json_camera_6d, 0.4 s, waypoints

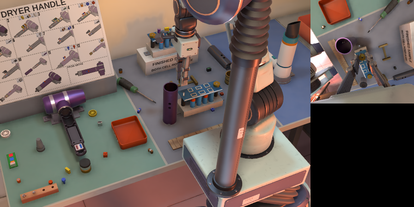R 93 -90 1520, -1 73 68, -30 -65 70, 22. Base. Camera 1125, 0 -73 -68
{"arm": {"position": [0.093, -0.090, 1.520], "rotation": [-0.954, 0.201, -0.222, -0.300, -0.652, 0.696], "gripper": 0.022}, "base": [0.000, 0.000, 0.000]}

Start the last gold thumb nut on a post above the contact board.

{"arm": {"position": [0.101, -0.071, 1.528], "rotation": [-0.830, 0.382, -0.407, -0.558, -0.566, 0.607], "gripper": 0.000}, "base": [0.000, 0.000, 0.000]}
